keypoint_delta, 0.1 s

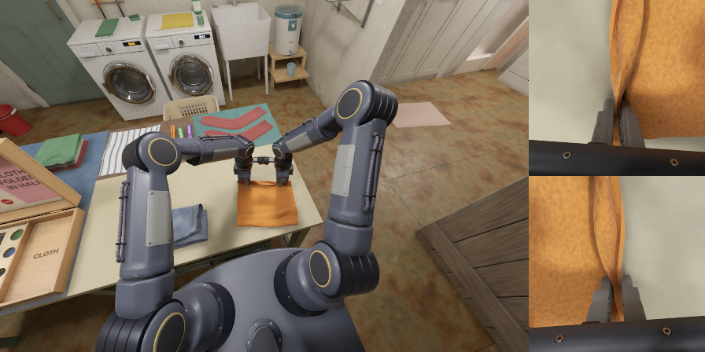R 71 721 455, 0 100 -4, -1 4 100, 11. L -79 721 456, 0 100 -4, -3 -4 -100, 7. Base. Head -16 56. Camera 1556, 0 83 56, 100 0 0

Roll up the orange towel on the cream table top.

R500503498501500505501499496 L500503498499499494499500503 B500500500
